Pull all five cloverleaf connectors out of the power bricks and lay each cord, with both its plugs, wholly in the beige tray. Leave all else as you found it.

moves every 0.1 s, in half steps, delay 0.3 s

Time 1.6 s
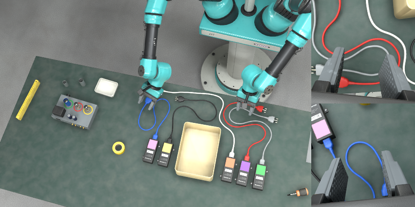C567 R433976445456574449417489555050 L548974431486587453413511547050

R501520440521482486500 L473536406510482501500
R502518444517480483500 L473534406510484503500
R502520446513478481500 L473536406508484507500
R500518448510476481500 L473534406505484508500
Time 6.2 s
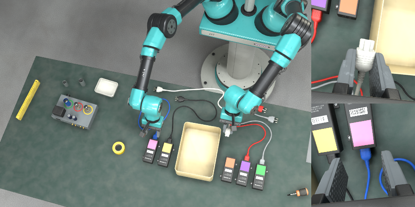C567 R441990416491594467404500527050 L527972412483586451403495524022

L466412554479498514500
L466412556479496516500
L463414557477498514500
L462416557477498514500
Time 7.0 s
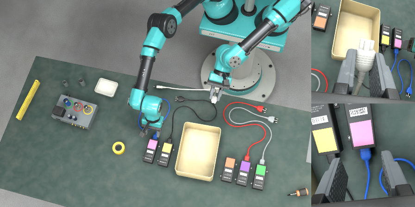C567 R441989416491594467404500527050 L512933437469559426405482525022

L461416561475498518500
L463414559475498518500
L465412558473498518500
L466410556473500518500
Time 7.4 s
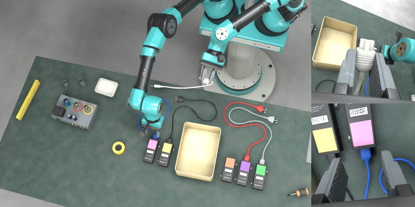C567 R441989416491594467404500527050 L503915450463540416408474528022

L468406554473500518500
L472402550473498518500
L476400546471498518500
L481396541469500518500
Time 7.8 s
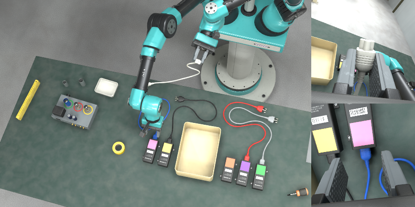C567 R441989416490594467404500527050 L495895463460517410411468533022

L485394533469500516500
L492390525469498516500
L501388514467498515500
L512390499467496512500
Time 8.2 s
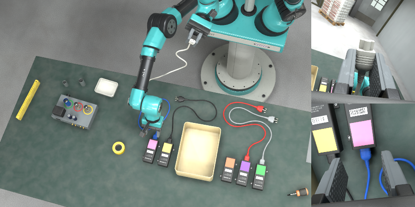C567 R441989416490594467404500527050 L491872473460491409415465540022

L521392486469496510500
L530400470473496508500
L539408457475494506500
L546418445478494504500
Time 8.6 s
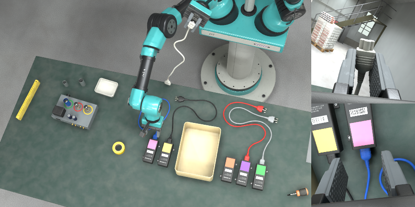C567 R441989416490594467404500527050 L491848475464466413418467547022

L553428438480494502500
L555436432482492501500
L554442426482492501500
L552456420484492501500
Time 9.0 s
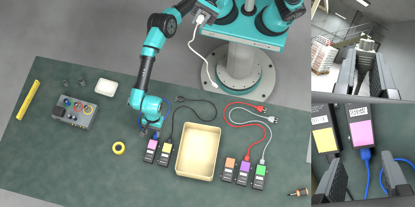C567 R441989416490594467404500527050 L500828465469449420418472549022

L551472416484494501500
L545496411484494499500
L535524410486494499500
L520556421492496499500
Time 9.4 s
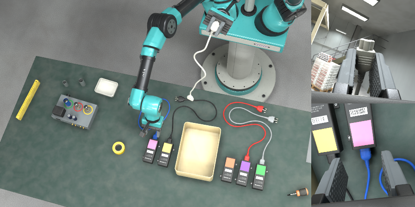C567 R441989416490594467404500527050 L512816448474439425415478548022

L505580434496496498500
L494592449
L487598459502500498500
L483600465
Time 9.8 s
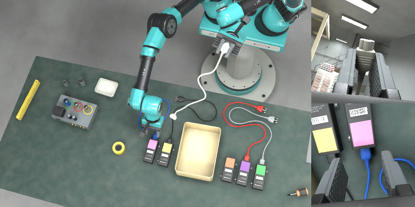C567 R441989416490594467404500527050 L518824429475433430413483547022

L480600468504500498500
L478602468506500496500
L476600468508500495500
L474600470510500495500
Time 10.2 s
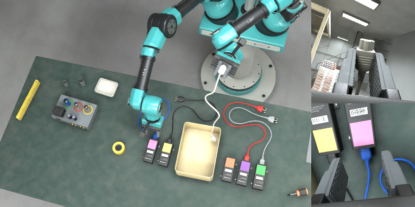C567 R441989416490594467404500527050 L515846420474434429413484546022

L474600470512500495500
L472598470515498493500
L470594472517498491500
L466594473523498488500
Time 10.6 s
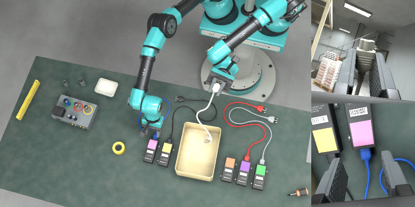C567 R441989416490594467404500527050 L510868414472440425412484545022

L464594473527496486500
L462584477529496486500
L461578481531496484500
L465570487533496483500
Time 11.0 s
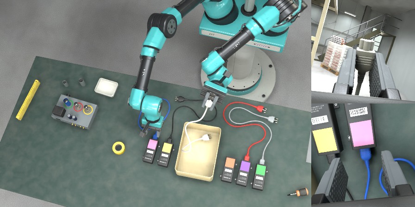C567 R441989416490594467404500527050 L504890407469454416410485541022

L473568490534496481500
L484566497534496481500
L496566506533498483500
L513564519531500482500
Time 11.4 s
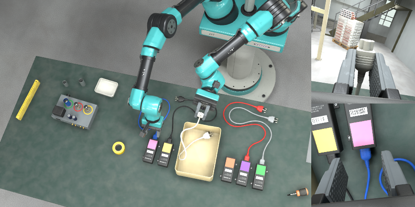C567 R441989416490594467404500527050 L496907404468479407407487535022

L532562529530504480500
L551560538526506480500
L559556541519506481500
L546570524514506477500
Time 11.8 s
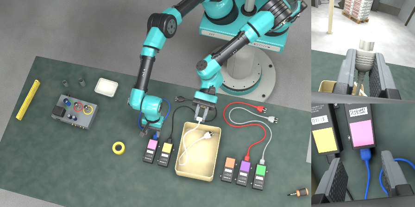C567 R441989416490594467404500527050 L496921406468506405405493531022

L524586502506506470500
L494592479498504468500
L471586462494502467500
L458584453492502467500
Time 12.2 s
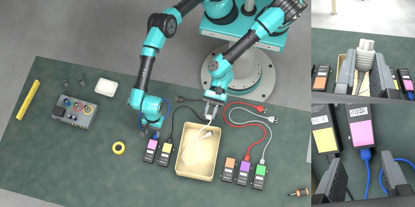C567 R441989416490594467404500527050 L507936412467524409407505535022

L454582452494504467500
L455582458500506468500
L464578469507508466500
L470574476511512467500
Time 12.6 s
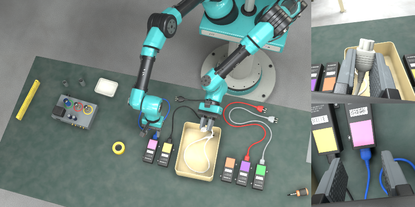C567 R441989416490594467404500527050 L500955404471528409412529537022

L475564482512514471500
L487538491507508483500
L496512498
hold
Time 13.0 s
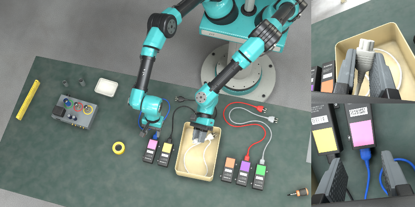C567 R441989416490594467404500527050 L492972398473540412425548545022

hold
hold
R532524498500502500487 L492528495509508489500
R562548497 L487554493516514475500
R573558496 L487564491518518473500
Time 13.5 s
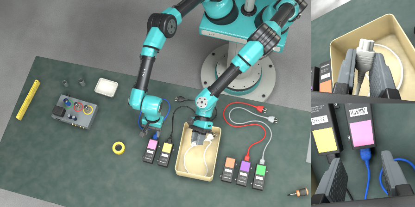C567 R441989416490594467404500527050 L491976397473543414428551548022

R566554497 L486560495520520475500
R552554496 L488560495520520477500
R531550492 L490558497520522477500
R515546491 L492558499522524478500
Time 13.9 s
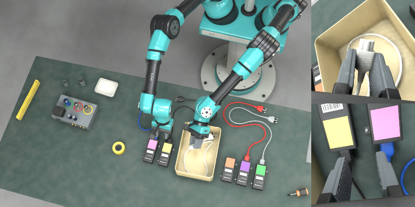C567 R454999415490594467404500528037 L489987396473557423443555561022

R505538490500500500463 L492556499524524480500
R498522494 L492556501523524484500
L494552504521524486500
L498530502
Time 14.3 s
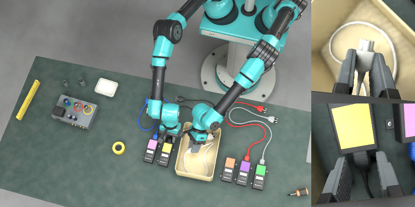C567 R460999414490594467404500528036 L486999396473574438464552577022

L500510500504506498500
hold
L500502500500500500500
hold
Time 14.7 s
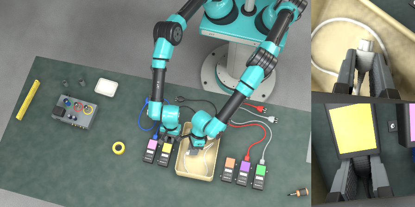C567 R460999413490594467404500528022 L485999396472583451479545587022

hold
R501500508 L498502500500500500534
R503500518
R506498529
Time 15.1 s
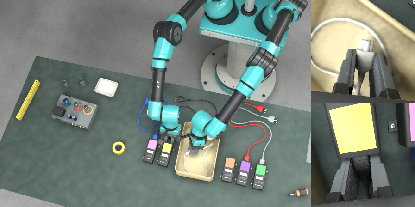C567 R460999413490594467404500528022 L486999396472583451480545587022

R509498535502500498500
L500498500
R502500506
L502500500
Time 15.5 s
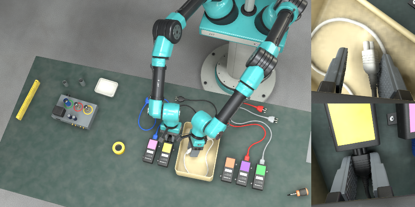C567 R461999417490594466404500528022 L485999396472583451480545587047

hold
hold
L504462522514496499500
L511422543528492496500
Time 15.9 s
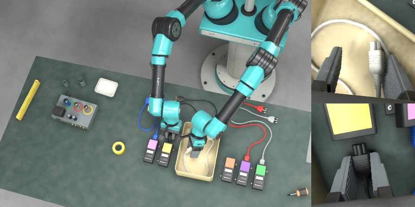C567 R461999419490594467404500528022 L485999396472583451480545587056

L514404549532490496500
R500492500 L519416546532488496494
R502454506 L530430530528484498500
R505412512 L539452511520478502500
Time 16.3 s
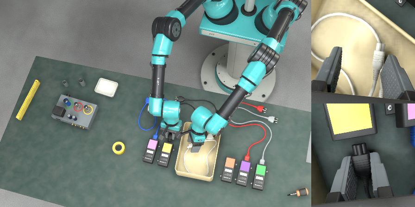C567 R461999419491594467404500528022 L487997402475589461477533591056

R507392515498498502500 L549472492512472505500
R507392517496496502500 L554486480508468505500
R509394517496496502500 L560494473504464506500
R509394517496496502500 L560498471502464506500
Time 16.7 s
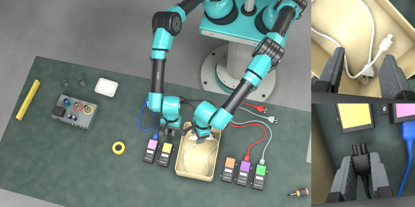C567 R462999420490594466404500528022 L494983407479594475464517592050

R509396519494496504500 L565500467504464506500
R509394519494496504500 L563500469504464506500
R511396519494496504500 L563500469502466506500
R509396519492496503500 L563498469502466506500
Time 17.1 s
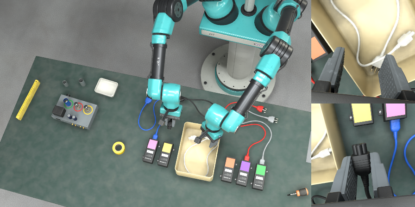C567 R464975424490592462403499525022 L507982401482594472440512579050

R510398521492496503500 L563500469504464506500
R510400521494496504500 L563502469504464506500
R510398521494496504500 L562504471502466506500
R513398519492494503500 L560508473502466506500
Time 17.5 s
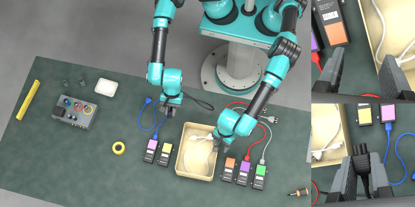C567 R466952428488589456402498522022 L521982394485594470420507560050

R510400521492494503500 L560516475502468504500
R511402519492496505500 L560528475502474504500
R512402521492496505500 L566546475502486502500
R512402521492494505500 L568558477500494500500
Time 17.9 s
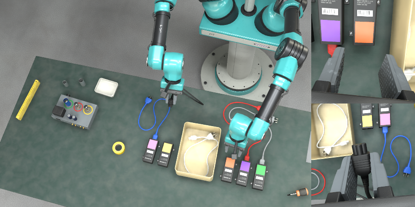C567 R468929433487586450402496518022 L535983387489594468407502537050

R511402519490494505500 L541540487
R511402519490496505500 L514512497
R513402519490496505500
R515404517490496505500 L500500500
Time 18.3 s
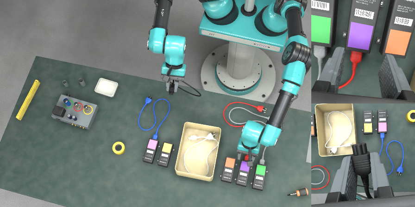C567 R471907437486582444401493515022 L549994382491594468404500527050

R513404515490496505500
R513402513487496507500
R515404511485496507500
R517404509483496507500
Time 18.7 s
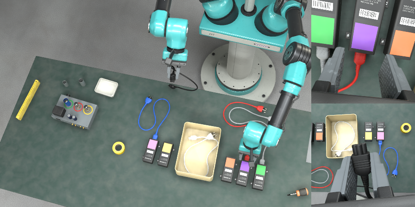C567 R474886441485576437401490512022 L549994382491594468404500527050

R518402505481498507500
R518402501479498506500
R521406494475498508500
R525406486471500508500
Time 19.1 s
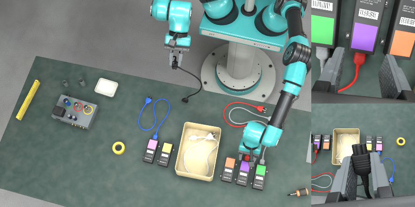C567 R477864443483568428401487511022 L549994382491594468404500527050

R528414476467502508500
R527426468463502507500
R527444458461502507500
R526462452461502505500
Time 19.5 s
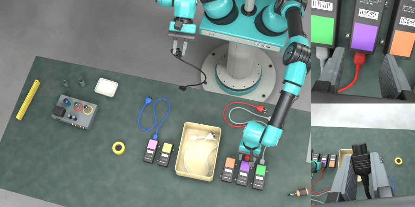C567 R482843441480551417402484513022 L549994382491594468404500527050

R528480446462502503500
R529492440460502503500
R531504434462504503500
R535516431463504505500
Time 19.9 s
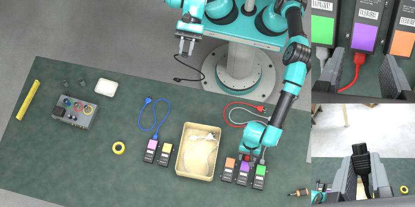C567 R488832432477525406403484519022 L549994382491594468404500527050

R540536429473506508500
R539558435485510511500
R536578447501514514500
R527592462515518513500
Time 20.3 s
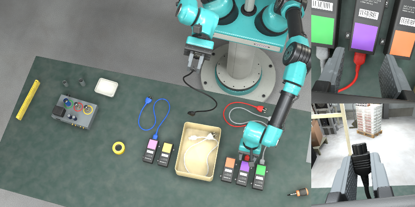C567 R495834417474497403404487526022 L549994382491594468404500527050

R516602471519518510500
R504604476519516508500
R486600475512512503500
R472596474502508498500
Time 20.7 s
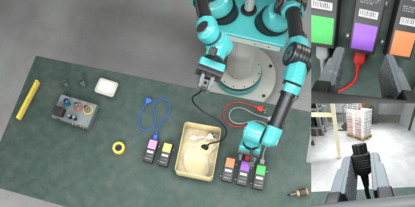C567 R503852406465497407409477535022 L549994382491594468404500527050

R458588473492504493500
R448578474485502491500
R442570473479498488500
R438566475475494486500
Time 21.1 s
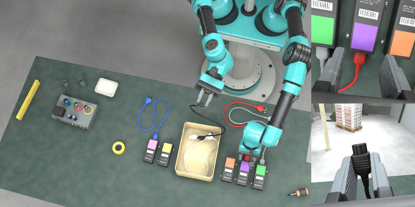C567 R499874401457502410412474541022 L549994382491594468404500527050

R438564477475492484500
R437566479477492482500
R443574480481494481500
R451582480487494481500
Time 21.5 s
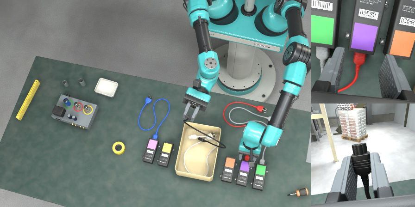C567 R485890395460491409409490541022 L549994382491594468404500527050

R467588487500496480500
R483598493514498479500
R502592500525502482500
R516588503533504487500
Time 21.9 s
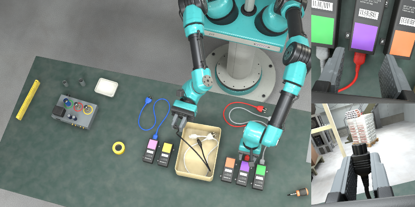C567 R474907391463486408407508536022 L549994382491594468404500527050

R522580506535502489500
R520580502537502489500
R518584497539500491500
R513588491537496495500
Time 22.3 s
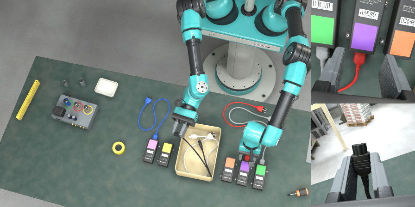C567 R475927391460509409409511540022 L549994382491594468404500527050

R504594480536490497500
R498598474534486501500
R498604474532484506500
R504604478529482510500
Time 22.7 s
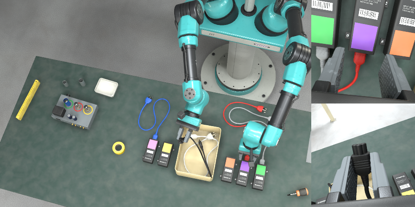C567 R478946390462536415409504542022 L549994382491594468404500527050

R507606483529482514500
R511602487525482516500
R509566493515488511500
R502520498506496504500
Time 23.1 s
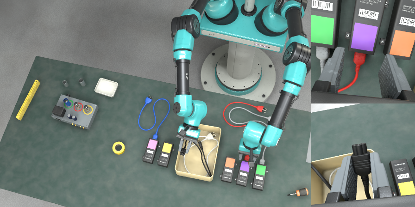C567 R478969385470554422405490530022 L549994382491594468404500527050

hold
hold
R508542499510492507500 L506530521500502500487
R516582495519484513500 L511560541
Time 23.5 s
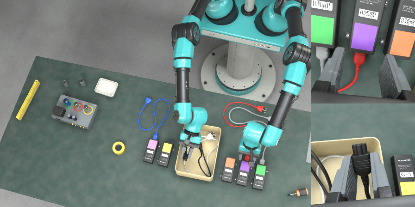C567 R480981383471560425404481522022 L549994382491594468404500527050

R519588493521484516500 L510564533
R516572497517486513500 L505552516
R516566497515486511500 L500548502
R512556499513488511500 L496538494
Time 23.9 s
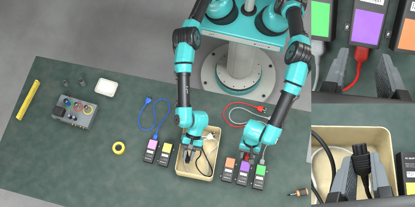C567 R482992383473565429404473512022 L550999388491594468404500528037

R508534501508494507500 L498522496500502500500
hold
L500500500
L500500500500500500463
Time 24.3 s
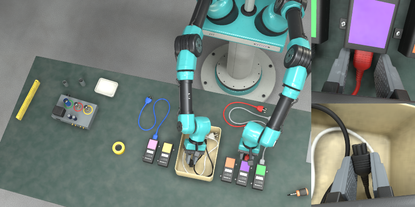C567 R485999382473570434407464500022 L550999388491594468404500528037

hold
L500500500
hold
hold
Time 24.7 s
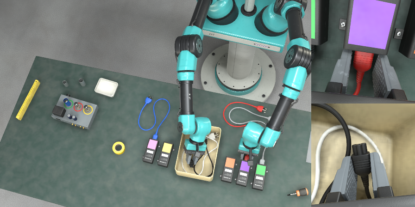C567 R485999383473570434407464500022 L550999388491594468404500529027

R500500500
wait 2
R500500500500500500534 L499500508
L503500518
L506500529
L507500535
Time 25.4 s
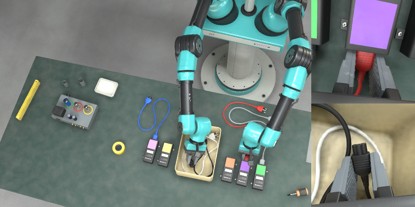C567 R485999382473570434407464500022 L551999388491594468404501528022

L504500524
hold
hold
hold
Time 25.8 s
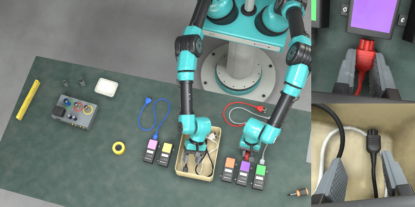C567 R485999383473570434407464500055 L552999393491594467404500529022

R510462523 L502454506
R519424546 L503408514500500502500
R518406556 L504388520498500502500
R510420555502500498494 L506398521498502502500
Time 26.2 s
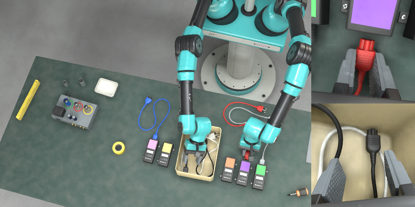C567 R486999383473570434407464500056 L552999393491594468404500529022

R488430549507506492500 L506394523496502502500
R461454541511512485500 L506396523496502502500
R435480533516516479500 L506398525496502502500
R422496528518520477500 L508398525496502502500
